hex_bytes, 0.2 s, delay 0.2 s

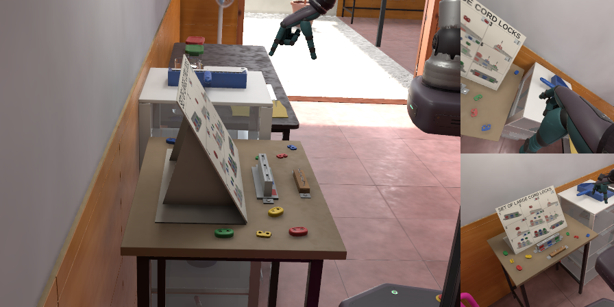R 187 339 1630, 0 100 0, -98 0 18, 72, tips 15 -12 123, 15 106 124, 6 43 75, -10 39 70, -22 39 62. Base. Camera 1373, 2 37 93, 100 -4 0

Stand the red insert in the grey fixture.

80987982B77A8C19038BC8028567D180176F777800800800800800800800800800800800800
